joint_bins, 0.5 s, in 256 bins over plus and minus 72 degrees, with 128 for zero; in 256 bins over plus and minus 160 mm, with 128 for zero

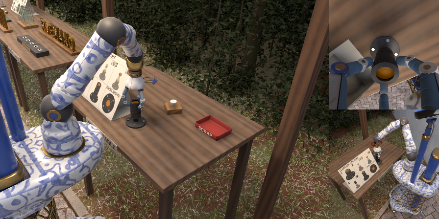R joints 35 35 58 115 -38 52 -164, 458 83 113, 0 1 -100, -88 -47 0, 53, tips 0 -33 146, 31 18 146, -31 17 147. Torso joints 567. Base. Camera -229 -918 838, 56 64 -53, 76 -64 3

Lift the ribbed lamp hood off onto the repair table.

123 124 120 128 135 126 155 112 128 127 128 128 128 128 127 129 128 128 128 128 128
